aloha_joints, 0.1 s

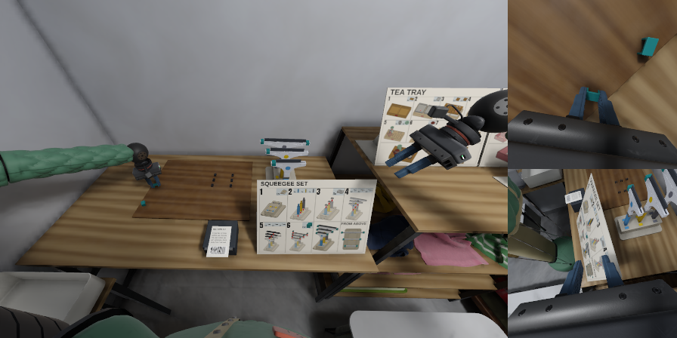R joints 111 86 -104 128 -53 72 123, 532 -348 376, -5 61 -79, 100 9 0, 36. L joints 89 74 -114 99 85 -65 -123, 681 587 32, 0 0 -100, -51 86 0, 22. Torso joints 690. Base. Camera 142 9 695, 73 8 -68, 11 -99 0
[1.546, 1.286, -1.992, 1.724, 1.484, -1.128, -2.141, 0.20, 1.936, 1.506, -1.808, 2.234, -0.933, 1.262, 2.149, 0.32, 0.690, 0.000, 0.000, 0.000]

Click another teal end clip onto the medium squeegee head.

[1.566, 1.288, -1.971, 1.764, 1.482, -1.170, -2.071, 0.00, 1.936, 1.507, -1.808, 2.234, -0.933, 1.262, 2.149, 0.32, 0.690, 0.000, 0.000, 0.000]
